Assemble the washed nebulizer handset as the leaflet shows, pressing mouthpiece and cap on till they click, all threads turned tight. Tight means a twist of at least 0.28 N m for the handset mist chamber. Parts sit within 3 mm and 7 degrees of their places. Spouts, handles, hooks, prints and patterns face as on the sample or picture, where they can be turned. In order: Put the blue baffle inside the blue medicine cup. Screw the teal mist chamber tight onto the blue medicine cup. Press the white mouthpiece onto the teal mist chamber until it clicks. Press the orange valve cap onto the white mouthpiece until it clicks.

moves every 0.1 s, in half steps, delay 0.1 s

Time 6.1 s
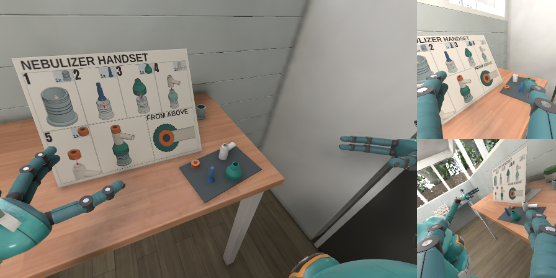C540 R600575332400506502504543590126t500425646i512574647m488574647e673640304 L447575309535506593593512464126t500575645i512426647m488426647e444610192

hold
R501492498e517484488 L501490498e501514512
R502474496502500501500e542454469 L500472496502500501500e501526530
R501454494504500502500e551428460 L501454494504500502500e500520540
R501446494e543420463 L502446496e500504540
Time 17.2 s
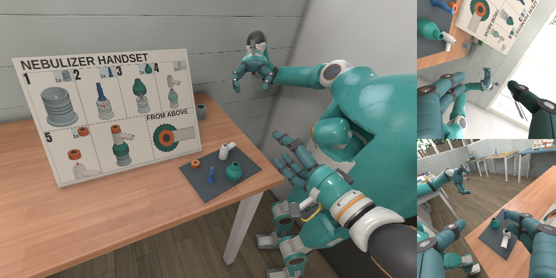C540 R540568399483537409405517525070t500456646i512543647m488543647e589595493 L545573328460509591458410490070t500544645i512457647m488457647e627588231

hold
hold
hold
hold
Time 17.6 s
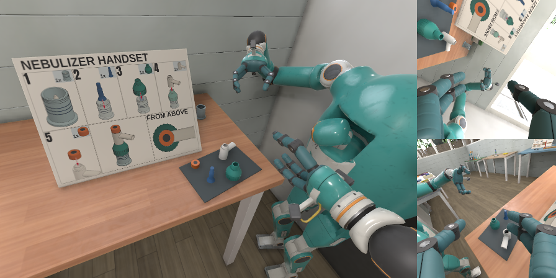C540 R540568398483537409405517525070t500456646i512543647m488543647e589595493 L545573327460508591458410490070t500544645i512457647m488457647e627588231

hold
E512492
E537477
E567460
E586449
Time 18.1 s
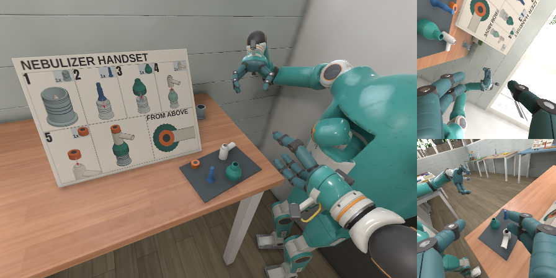C540 R540568398483537409405517525070t500456646i512543647m488543647e589595493 L545573327460508591458410490070t500544645i512457647m488457647e627588231

E585450
E562464
hold
hold
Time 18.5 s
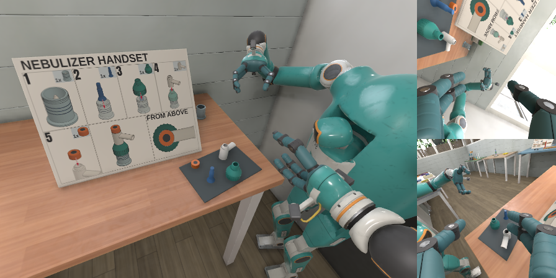C540 R540568398483537409405517525070t500456646i512543647m488543647e589595493 L545573327460508591458410490070t500544645i512457647m488457647e627588231

hold
hold
hold
hold
R494504493502502491500t500502500i500498500m500498500 L496508518500498506500t500499500i500501500m500501500
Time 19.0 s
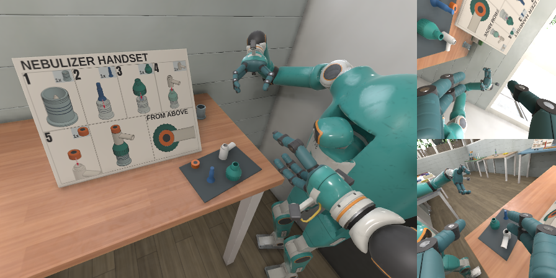C540 R540568398483537409405517525070t500456646i512543647m488543647e589595493 L545573327460508591458410490070t500544645i512457647m488457647e627588231

R486510485504506482500t500510500i500490500m500490500 L493520537502498516500t500496500i500502500m500502500
R477516477505510474500t500512500i500488500m500488500 L493530558501496527500t500499500i500501500m500501500
R474520472508510469500t500512500i500488500m500488500 L492536569496494532500
R477514477508508475500t500504500i500497500m500497500 L495526557493494527500
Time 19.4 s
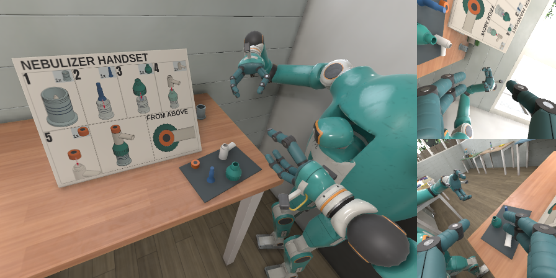C540 R537571394485542411410531530052t500465646i512534647m488534647e586593492 L544577337457502590472405489067t500542645i512458647m488458647e623593233

R484510486506508484500t500515497i500489498m500489498 L495516536493496519500
R489508489505506488500t500504499i500497499m500497499 L497512526492496517500
R489508489505504488500t500516495i500487497m500487497 L497514526492496515500e475476500
R489508489503504489500t500496501i500501501m500501501 L497514526493498514500e471458500
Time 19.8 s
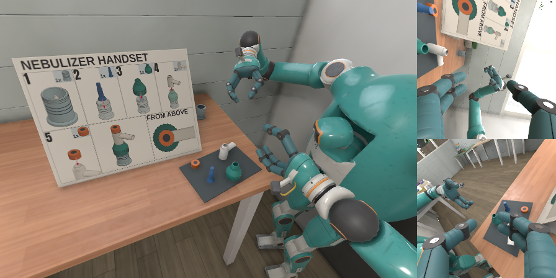C540 R533573391487548414416541536034t500475644i512526646m488526646e580588489 L543581345454500589487401493068t500543645i512458647m488458647e617591235

R489510489503506489500 L502510531493500514500e460432498
R489508489505506488500 L502510529494498516500e453410502
R486510485507506486500 L498514530487496520500e447408512
R480510480508506485500 L495516536480496526500e442424522
